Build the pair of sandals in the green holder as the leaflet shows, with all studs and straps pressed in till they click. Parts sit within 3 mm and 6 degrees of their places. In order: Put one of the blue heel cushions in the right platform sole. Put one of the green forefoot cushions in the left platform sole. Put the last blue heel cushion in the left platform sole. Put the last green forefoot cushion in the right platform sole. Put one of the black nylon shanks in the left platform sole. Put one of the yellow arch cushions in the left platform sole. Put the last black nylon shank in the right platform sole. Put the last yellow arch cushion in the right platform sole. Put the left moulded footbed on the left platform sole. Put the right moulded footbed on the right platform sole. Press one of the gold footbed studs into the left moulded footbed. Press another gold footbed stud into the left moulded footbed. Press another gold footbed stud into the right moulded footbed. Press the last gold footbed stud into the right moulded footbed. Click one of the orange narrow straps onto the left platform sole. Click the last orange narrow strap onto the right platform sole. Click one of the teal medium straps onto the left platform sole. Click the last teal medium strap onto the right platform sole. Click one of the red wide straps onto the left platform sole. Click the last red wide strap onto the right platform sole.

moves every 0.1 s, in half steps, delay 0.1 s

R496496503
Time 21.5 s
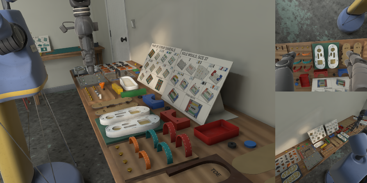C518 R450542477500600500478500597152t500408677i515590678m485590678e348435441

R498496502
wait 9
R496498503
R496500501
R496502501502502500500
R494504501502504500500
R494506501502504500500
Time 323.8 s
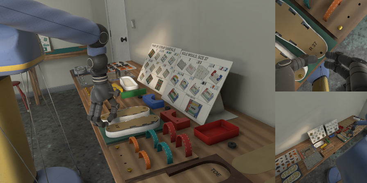C518 R459605473500600500445500417018t500479659i515520660m485519660e388475406

R540500407498496498500e476496490
R537502412498494498500
R528512432
R518522456
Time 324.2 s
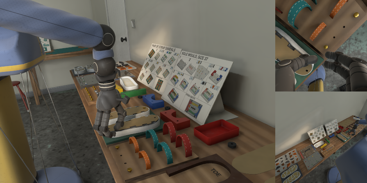C518 R468606453499600501448500415018t500479659i515520660m485519660e383475404

R509526480
R501522496
hold
R496500503
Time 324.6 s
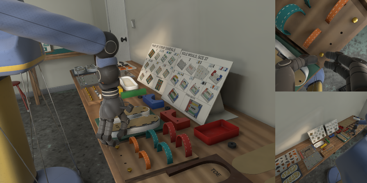C518 R470612449500600500448500415018t500479659i515520660m485519660e384477405

hold
hold
R498500502
R498502502
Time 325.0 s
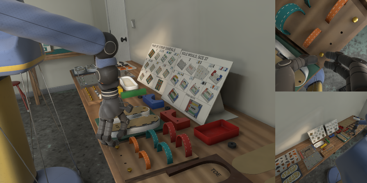C518 R469612449500600500448500415018t500479659i515520660m485519660e384477405

R498504502
R498506502
R498508502
R498508502
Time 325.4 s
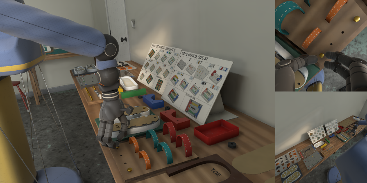C518 R470614449500600500448500415018t500479659i515520660m485519660e384477405

R498508502
R498508502
R498508502
R498508502
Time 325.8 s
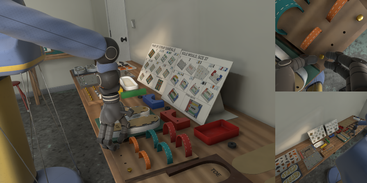C518 R470616449500600500448500415018t500479659i515520660m485519660e385478405

R498508502
R498508502
R498506502
R498504500
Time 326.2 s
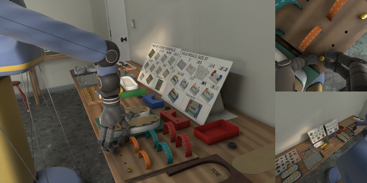C518 R470619449500600500448500415018t500479659i515520660m485519660e386479406

R498502500
R498502502
R496502503
R498496502
Rm500501500
